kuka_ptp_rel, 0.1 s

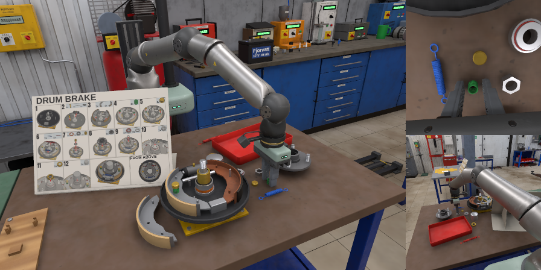R joints -18 70 2 49 -3 61 110, 707 226 16, 0 0 -100, -100 0 0, 26. Torso joints 586. Camera 1232 -169 487, -84 31 -44, 37 93 -6

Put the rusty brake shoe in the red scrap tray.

PTP_REL {A1 0.29, A2 -0.90, A3 0.40, A4 0.38, A5 -0.39, A6 0.54, A7 -2.20}
